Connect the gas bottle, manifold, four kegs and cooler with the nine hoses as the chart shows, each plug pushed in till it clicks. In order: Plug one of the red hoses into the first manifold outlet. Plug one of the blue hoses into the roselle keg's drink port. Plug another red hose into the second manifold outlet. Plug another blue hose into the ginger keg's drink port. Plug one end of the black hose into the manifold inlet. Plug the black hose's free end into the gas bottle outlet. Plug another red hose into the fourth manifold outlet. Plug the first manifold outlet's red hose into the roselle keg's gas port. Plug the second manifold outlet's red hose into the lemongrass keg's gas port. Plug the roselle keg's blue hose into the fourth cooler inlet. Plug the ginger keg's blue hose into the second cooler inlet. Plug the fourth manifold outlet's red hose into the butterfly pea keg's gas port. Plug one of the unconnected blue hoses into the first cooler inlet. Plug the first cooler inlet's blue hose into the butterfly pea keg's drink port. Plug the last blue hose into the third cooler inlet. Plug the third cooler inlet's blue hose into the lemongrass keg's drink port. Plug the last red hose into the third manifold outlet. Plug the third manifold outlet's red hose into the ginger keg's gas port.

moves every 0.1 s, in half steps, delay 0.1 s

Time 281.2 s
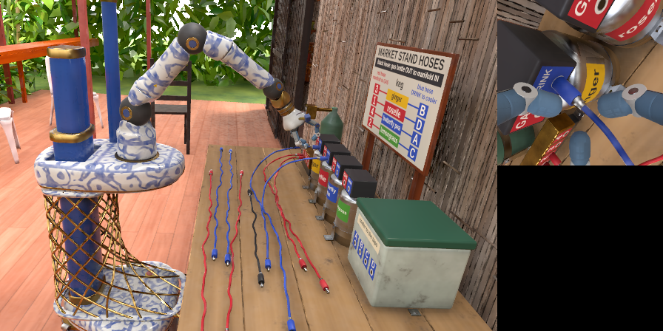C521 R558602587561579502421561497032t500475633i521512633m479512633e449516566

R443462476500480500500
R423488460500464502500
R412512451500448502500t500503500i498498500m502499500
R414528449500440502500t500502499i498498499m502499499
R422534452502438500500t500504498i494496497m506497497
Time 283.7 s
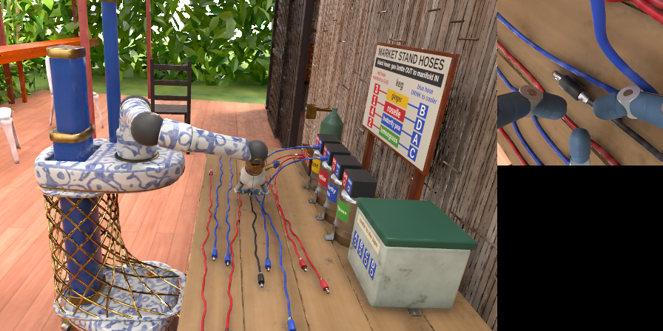C521 R506644562502579562497562421025t500480633i518510633m482510632e430575503

R502506506500538500500
R502506504500538498500
R500506502502538498500
R500506502500536500500
R500508502500536500500
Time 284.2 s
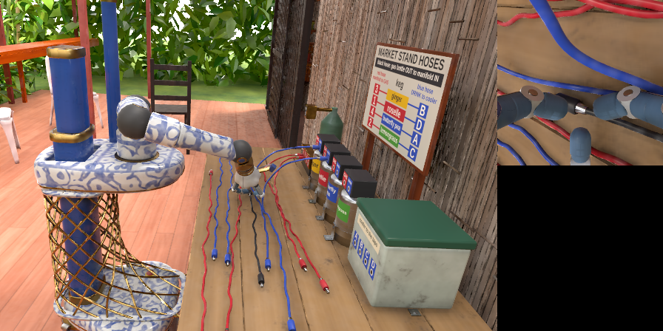C521 R507646563525579556468562428024t500480633i518510633m483510632e420569501

R500508502500538500500
R498508502500538500500
R498510504500536500500
R498512504500532498500
R500514502500520498500
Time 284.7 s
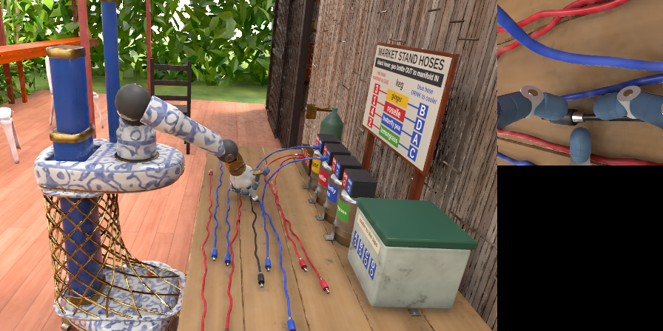C521 R508649564542579545446562443024t500480633i518510633m483510632e421554505

R500516500500506500500
R500514502498486500500
R500510504498470500500
R500506506500462500500
R500506506500460498500m499505503
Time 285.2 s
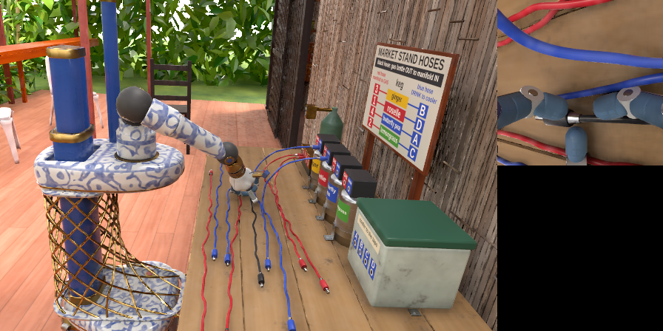C521 R507650564536579549452561437023t500480633i518510633m483505631e421559504

R498506504500460498500i499500500m500507503
R498506504500460498500m500508503
R498504506500458498500m500510503
R498504506500458500500m500511503
R498506504500458500500m500512502
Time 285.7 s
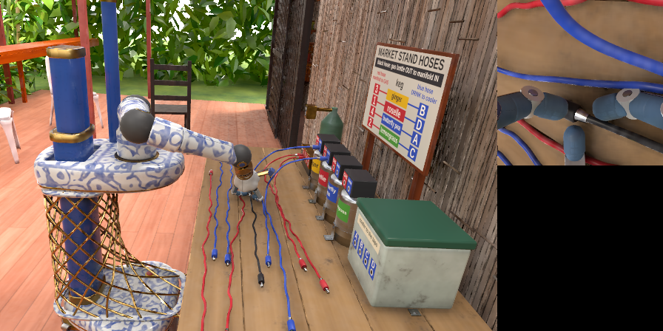C521 R506650566518579559477561424022t500480633i517510633m483505632e423573501

R500506504500458498500m500513502
R500506506502458498500m500513502
R500506504502460498500t500503500i498498500m504507502
R500506500500474498500t500505500i496497500m506502501
R500508498500488498500t500505500
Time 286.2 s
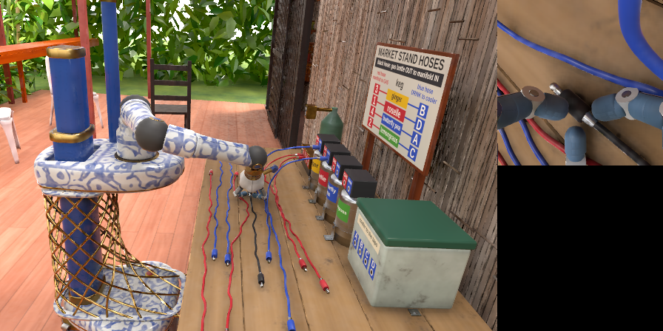C521 R506650568497579561502561421021t500482633i516509633m482505633e433580504

Rt500505500i496497500m507502500
Rt500499500i496497500m507502500
Ri500500499m507502500
Rt500500499i500500499m507502500
Rm507502500
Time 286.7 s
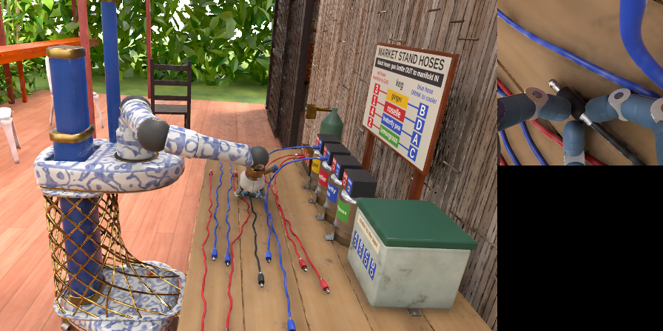C521 R505651567496579561504561421013t500483633i513507632m487502633e434580505

Rm508502500
Rt500502499i497499499m506503498
Rt500504498i495498497m508502495
hold
R502506504i495498497
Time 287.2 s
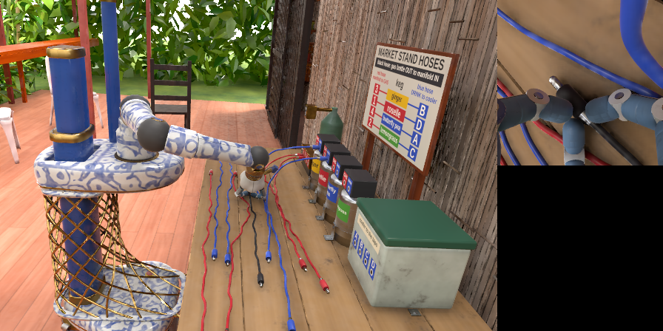C521 R505651567496579561504561421011t500485632i512507632m488501632e434580505

Rm507502497
R500508502
hold
hold
hold
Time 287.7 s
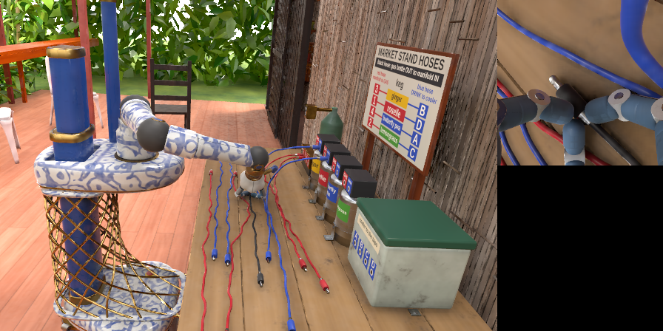C521 R505651567496579561504561421010t500485631i512506632m489501631e434580505

R500502502
R500496500500500500500
R500490500
R500486500t500502500i495497497m507501498
R500484500t500502499i493497496m507500497
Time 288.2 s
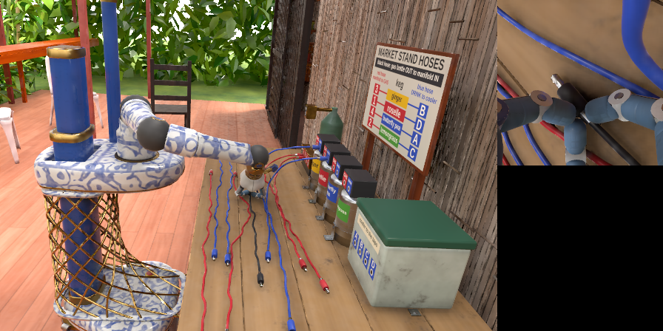C521 R505649567496579561504561421008t500487631i512507632m490501631e433579505

R500482500t500503499i492496495m508500496
R500486500i491496495m509499496
Rt500503499i491495494m509499495
Ri490495494m510499495
hold
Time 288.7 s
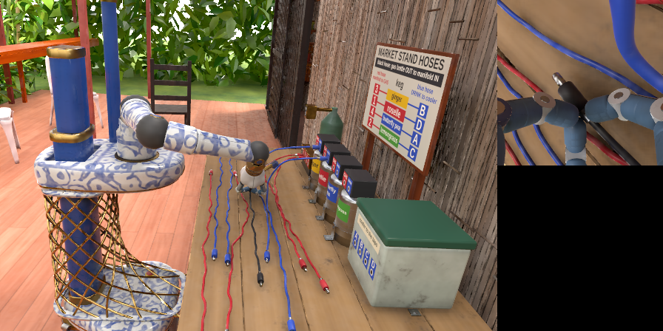C521 R505646567496579561504561421006t500490630i512506633m491501632e433578504

hold
Rt500502499m510499494
Ri489495493
hold
hold
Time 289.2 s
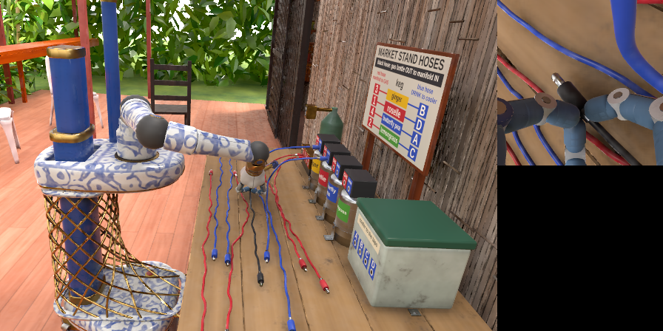C521 R505646567496579561504561421005t500491630i512506633m491500632e433578504

R494492514
R489482530
R486474548
R482470563
R483472583
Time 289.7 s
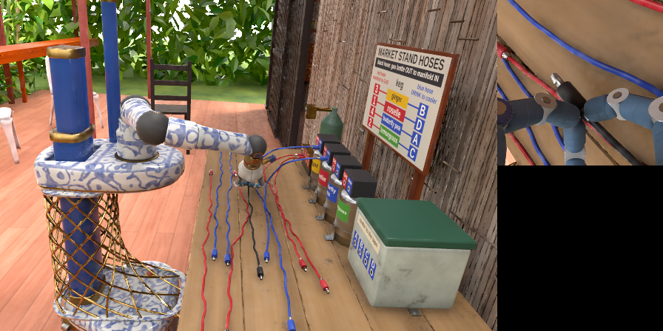C521 R503643575496579561504561421005t500491630i512505634m491500632e433575505

R483476599t500500501i492497495m508501496
R487484608502500500500t500501500i491496495m509500496
R492490612t500502499i490496493m510499494
R496498616t500503498i489495492m511499493
R500502614t500504498i488495491m512498493e568480550
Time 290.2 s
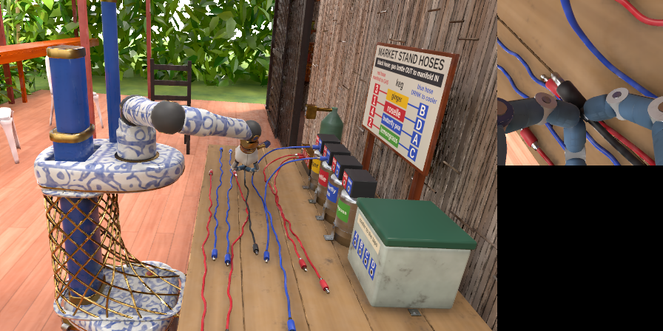C521 R500638605496579561504561421005t500491630i512505634m491500632e446567513

R502508614t500504497i486494490m513497492e570482558
R504516612t500504497m513497491e572488566
R507524604502500498500e568500566
R509530590t500505497m514497491e560506564
R508534570e546514551
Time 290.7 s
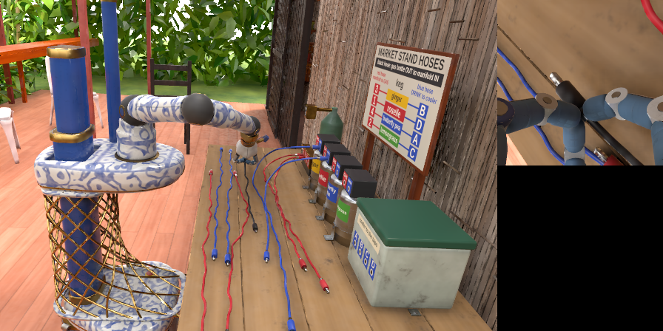C521 R500642630496579561505561421004t500491630i512505634m491500632e461565526

R508538550i486494490m513496492e535512543
R505534526t500500499i491497493m508499495
R502524508t500492502i500502497m497505499
R500514500t500487503i507506498m491511500
Rt500487504i508507500m490512501
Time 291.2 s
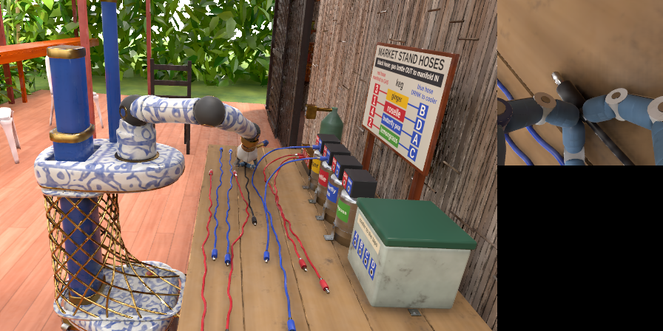C521 R502650639496579561505561421007t500488631i512505632m490501631e469568535

Rt500492501i508505501
hold
Rt500500499i503502501m497503501
Ri502502501m498503501
hold
Rm498504502
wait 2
R502504506500514500500t500501500i499500500m500501500
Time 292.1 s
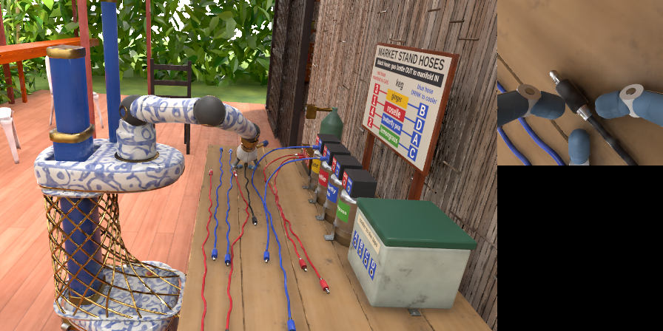C521 R502650639497579561505561421028t500478633i520511633m481510632e469568536

R504506510502524500500t500503499i496498498m504499498
R502506510502520500500t500506497i492496496m508496496
Rt500508496i489494494m511494494
Rt500507496i490496494m509496495
Rt500505498i493497497m507497497
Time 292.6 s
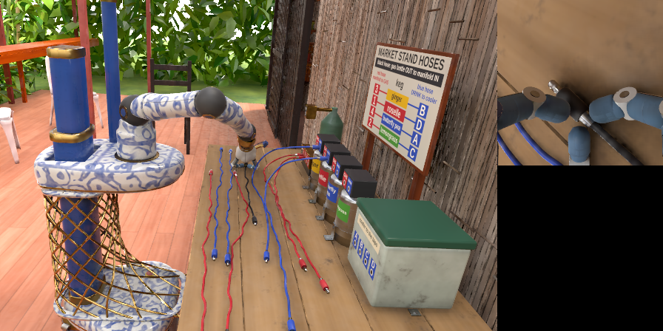C521 R502651641504579561495561421012t500485629i512506628m488506628e470562539

Rt500504499i494497497
Rt500503500i493497497m507497497
R500502500
R500504500t500502501i492497496
Ri492497495m508498495
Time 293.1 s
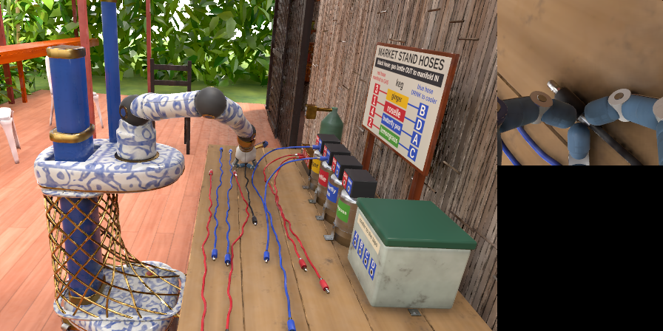C521 R502651641504579561495562421009t500488628i512506630m489505629e469562538

R500506502
Rt500501501
Ri492498494
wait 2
R500492498
R500478496
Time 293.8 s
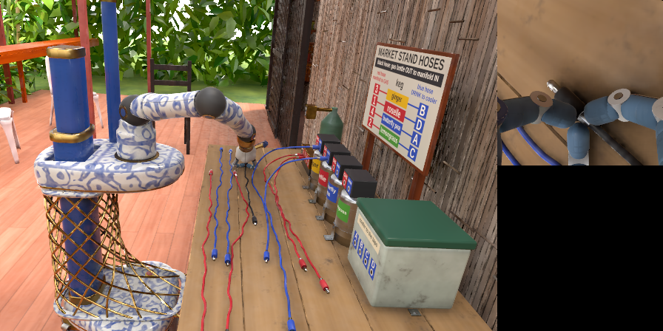C521 R502651641504579562495562422009t500488628i512506630m489505629e469562538

R498460496i491498494
R498448500m509499494
R503442522
R508442550500502500500i491499494
R510454574500512500500
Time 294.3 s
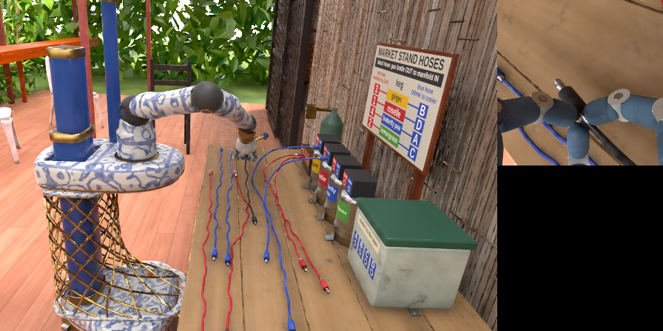C521 R502641642504579561495561421009t500488630i512506630m488505629e467556538

R511470584500524500500
R518480577500540500500
R528484561502552500500
R539486541502558500500t500500501m510500494
R549484522500560500500
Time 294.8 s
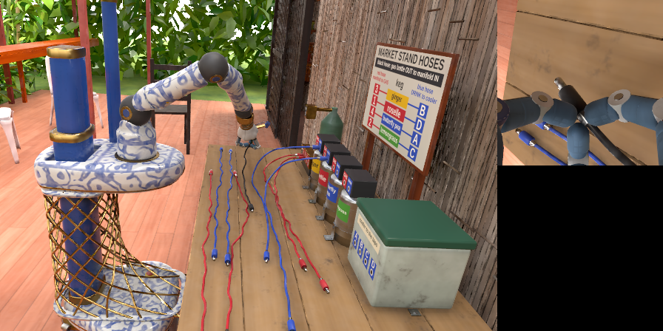C521 R509633661523579557470561427009t500488630i511507630m489505629e465528576

R556480508500560498500t500505498i492495496m508496496
R558480496500560496500
R560484490500562496500m508495496
R560486488498562498500t500504499i491496495m508496496
R558492488498562500500t500504499m509496495
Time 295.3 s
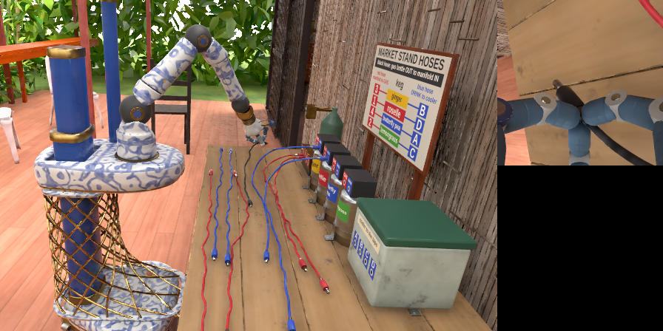C521 R522631662546579540439561450005t500491629i511504630m490505630e450519607

R560496488498562498500i490496494
R564500490498560498500t500504499m510495494e483540583
R568506492498556498500i489496493m510495493e510548556
R568516488496544498500t500504499e531550531
R560524494498528498500e539550517
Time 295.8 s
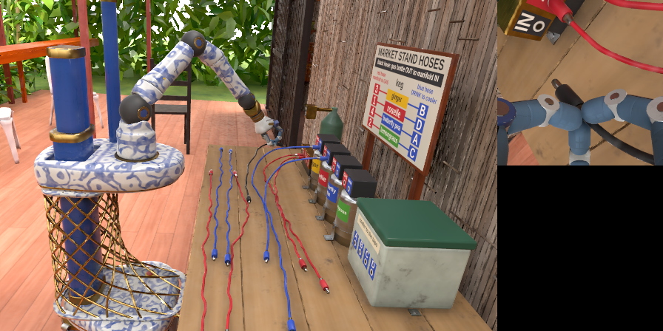C521 R540630658560579508421561491003t500493629i510504632m491505632e447529627

R546526495498514498500i488495492
R530522497m511494492
R516512497
hold
Rt500505498i488495491
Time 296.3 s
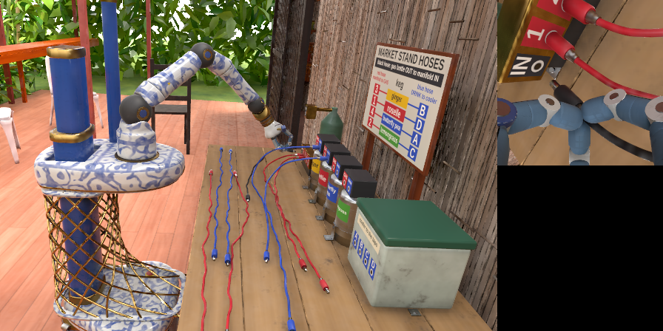C521 R549635658561579502421561497002t500493629i510504633m491505632e453535628

hold
R502498498
R512496498
R522494495
R524494495
R520494497
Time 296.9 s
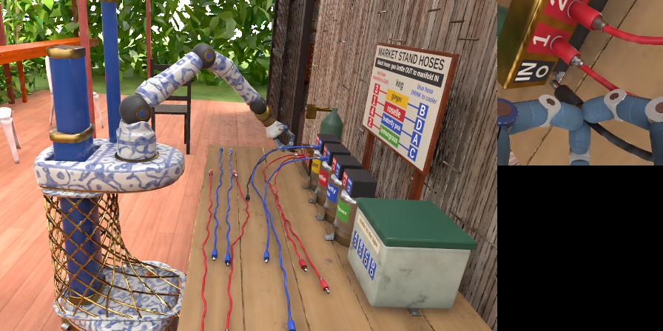C521 R552635657561579502421561497002t500494630i510504633m491505632e456536626

R514500500
R510504502
R508506502
R508504504
R506504504
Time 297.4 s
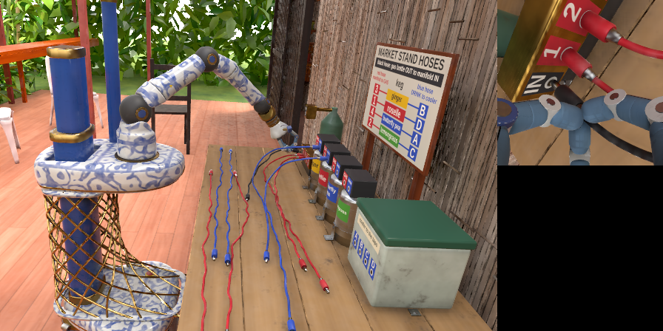C521 R555635657561579502421561497002t500494630i510504633m491505632e458538626

R504504504
R504506504
R504510506
R504514506
R506512506
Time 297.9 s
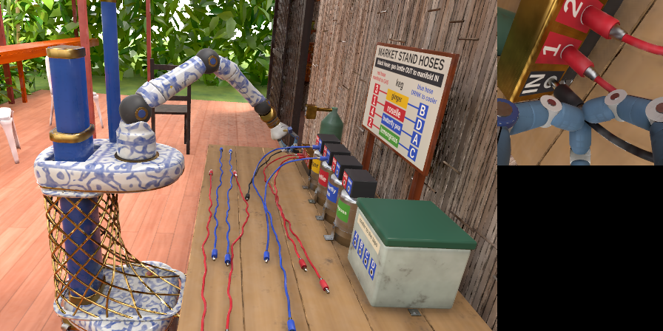C521 R556637658561579502421561497002t500495629i510505633m491505633e458540626

R506508504
hold
hold
hold
R498500498
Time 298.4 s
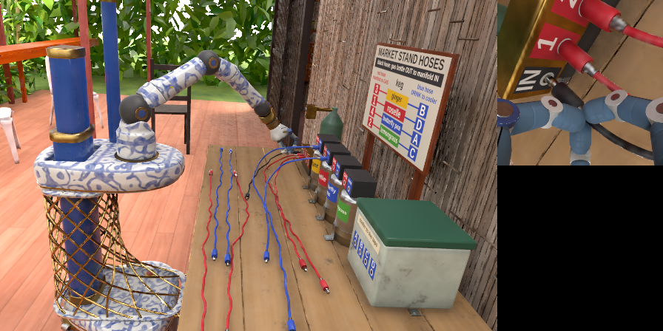C521 R556638659561579502421561497002t500496628i510505633m491506633e459541627

R492498496
R490490492
R490482488
R494486490
hold
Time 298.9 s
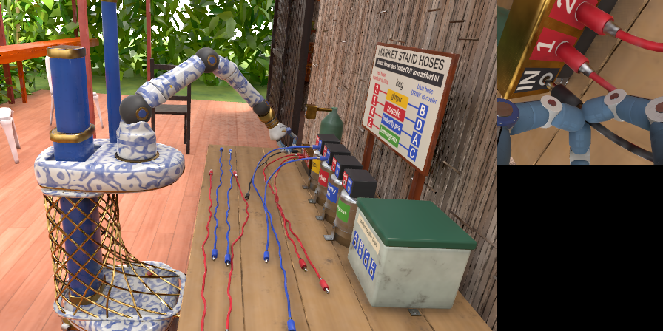C521 R554636658562579502421562497002t500495629i510504633m491505633e457539627

R500498500
hold
hold
Ri487494490m512493491
hold
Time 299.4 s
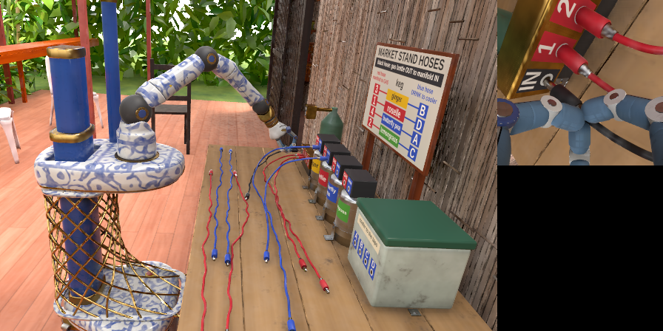C521 R554636657561579502421562497001t500495629i510504633m491505633e457538626

R500502500
R500506502
R502508502
R504508504
R506506504
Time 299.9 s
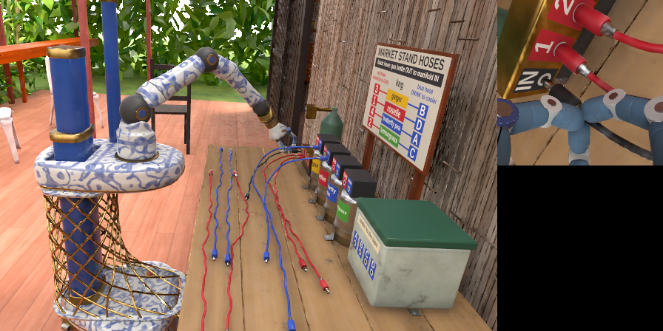C521 R554637658561579502421561497001t500495629i510503633m491504633e457539627

R508506504
R506504502
R506504502
R506502504
R506502504
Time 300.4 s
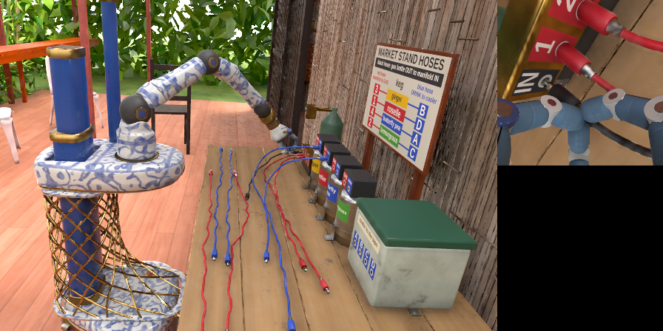C521 R556638659561579502421561497001t500495629i510503633m491504633e459541627

R504502504
hold
hold
hold
R508500502
R512500502
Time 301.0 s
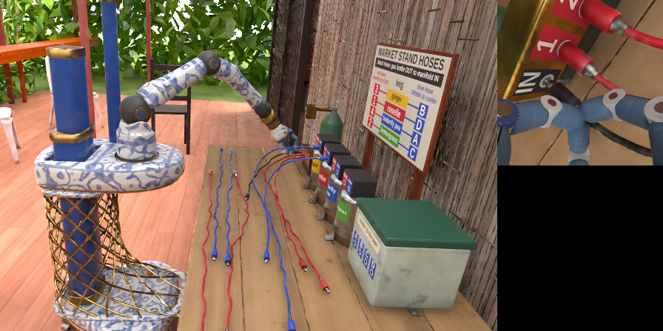C521 R556639659561579502421561497001t500495629i510503633m491504633e459542627

R516500501
R520500499
R522500499
R522498497
R524500497
